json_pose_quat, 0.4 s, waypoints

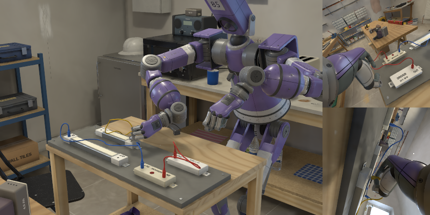R 616 -133 66, 48 -81 -34, 86 51 1, 1, tips 17 35 106, 19 56 108, 6 45 62, -10 43 56. L 579 271 186, 6 -22 -97, -100 4 -7, 12, tips 18 -28 107, 17 -66 108, 6 -43 74, -10 -40 66. Base. Camera 1595 1092 689, -65 -69 -31, -72 69 -1
{"right": {"position": [0.616, -0.133, 0.066], "rotation": [0.500, 0.409, 0.709, -0.283], "gripper": 0.001, "thumb": [0.017, 0.035, 0.106], "index": [0.019, 0.056, 0.108], "middle": [0.006, 0.045, 0.062], "ring": [-0.010, 0.043, 0.056]}, "left": {"position": [0.579, 0.271, 0.186], "rotation": [0.053, 0.684, -0.720, 0.100], "gripper": 0.012, "thumb": [0.018, -0.028, 0.107], "index": [0.017, -0.066, 0.108], "middle": [0.006, -0.043, 0.074], "ring": [-0.010, -0.040, 0.066]}, "base": [0.000, 0.000, 0.000]}

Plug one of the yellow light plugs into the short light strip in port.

{"right": {"position": [0.615, -0.134, 0.063], "rotation": [0.499, 0.408, 0.710, -0.284], "gripper": 0.000, "thumb": [0.019, 0.045, 0.101], "index": [0.021, 0.046, 0.102], "middle": [0.006, 0.045, 0.063]}, "left": {"thumb": [0.017, -0.028, 0.107], "middle": [0.006, -0.044, 0.074]}}
